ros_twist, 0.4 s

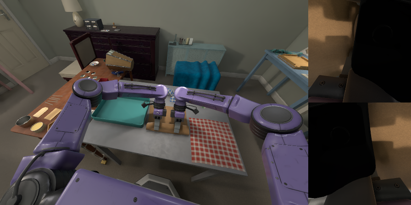R 435 -44 26, -55 -5 -84, 83 7 -55, 25. L 424 73 25, -56 -4 -83, -83 -7 56, 25. Base. Camera 127 18 589, 64 15 -75, 23 -97 0

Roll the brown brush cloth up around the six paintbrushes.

right_twist: {linear: {x: -0.002, y: -0.003, z: 0.006}, angular: {x: -0.05, y: 0.50, z: -0.06}}
right_gripper: {position: 0.023}
left_twist: {linear: {x: 0.007, y: -0.003, z: 0.007}, angular: {x: -0.03, y: 0.50, z: -0.07}}
left_gripper: {position: 0.022}
cmd_vel: {linear: {x: 0.000, y: 0.000}, angular: {z: 0.000}}
